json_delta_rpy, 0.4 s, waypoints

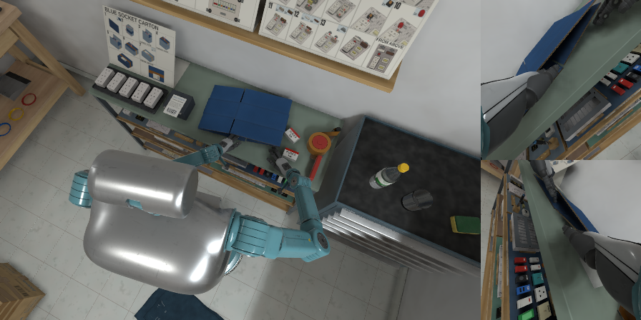R 423 -297 827, 14 11 -98, 79 59 17, 30, tips 55 104 75, 26 143 97, 4 154 101. L 436 -28 838, 2 -1 -100, -97 22 -2, 30, tips 55 -104 74, 26 -143 97, 5 -154 101. Base. Camera -14 -236 2072, 32 10 -94, 27 -96 -1

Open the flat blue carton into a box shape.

{"right": {"position": {"x": 46.2, "y": 10.1, "z": 16.0}, "rotation": {"roll": 0.4, "pitch": -0.5, "yaw": 2.1}, "thumb": {"thumb_x": 0.1, "thumb_y": -0.1, "thumb_z": 0.0}, "index": {"index_x": -0.1, "index_y": 0.0, "index_z": 0.0}, "middle": {"middle_x": -0.1, "middle_y": 0.0, "middle_z": -0.1}}, "left": {"position": {"x": 3.3, "y": 0.7, "z": -12.9}, "rotation": {"roll": -0.8, "pitch": -3.9, "yaw": 0.0}, "grip": 0.28, "index": {"index_x": -0.1, "index_y": 0.0, "index_z": -0.1}, "middle": {"middle_x": -1.0, "middle_y": 7.0, "middle_z": 8.0}}, "base": {"forward": 0.0, "left": 0.1, "turn_left": 0.0}}
